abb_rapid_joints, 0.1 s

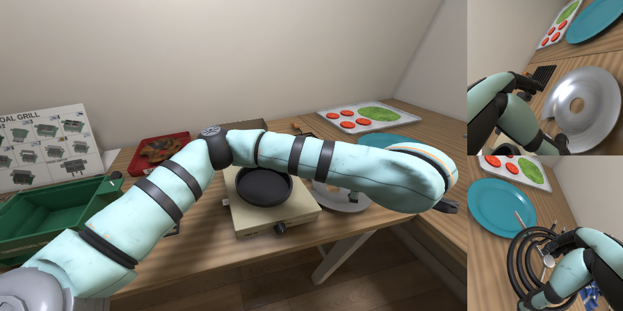R joints 132 77 -115 83 -105 74 -153, 626 -357 206, -7 3 -100, 95 -30 -7, 59, tips 11 -3 104, 19 69 105, 5 69 105. L joints 103 21 -69 95 92 -130 143, 532 -77 113, 17 4 -98, -97 -15 -17, 81, tips 15 -2 92, 19 -93 103, 2 -100 102. Torso joints 175. Base. Head 26 28. Camera 190 37 441, 67 39 -63, 43 -90 -10
T_ROB_R: MoveAbsJ [132.1,77.5,-114.6,83.4,-105.0,74.1,-152.8], vmax, fine, tool0;
T_ROB_R: g_MoveTo 58.9;
T_ROB_R: Set_thumb [10.5,-2.7,104.5];
T_ROB_R: Set_index [18.6,69.0,105.4];
T_ROB_R: Set_middle [4.6,68.5,105.5];
T_ROB_L: MoveAbsJ [103.3,21.2,-69.2,95.1,91.9,-129.8,143.1], vmax, fine, tool0;
T_ROB_L: g_MoveTo 80.6;
T_ROB_L: Set_thumb [15.5,-1.7,92.2];
T_ROB_L: Set_index [18.7,-92.9,102.5];
T_ROB_L: Set_middle [2.1,-99.8,102.2];
Set_torso [175.0];
Set_base [0.0,0.0,0.0];
Set_head [26.2,28.2];

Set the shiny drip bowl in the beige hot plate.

T_ROB_R: MoveAbsJ [132.3,77.4,-114.6,83.4,-105.1,74.2,-152.8], vmax, fine, tool0;
T_ROB_R: g_MoveTo 44.1;
T_ROB_R: Set_thumb [10.5,9.1,105.6];
T_ROB_R: Set_index [19.0,64.9,105.1];
T_ROB_R: Set_middle [5.0,61.8,103.7];
T_ROB_L: MoveAbsJ [99.3,18.8,-70.8,94.1,84.5,-125.6,140.6], vmax, fine, tool0;
T_ROB_L: g_MoveTo 80.0;
T_ROB_L: Set_thumb [15.3,-1.8,92.2];
T_ROB_L: Set_index [18.7,-92.8,102.6];
T_ROB_L: Set_middle [2.6,-100.2,102.3];
Set_base [-0.1,0.0,0.0];
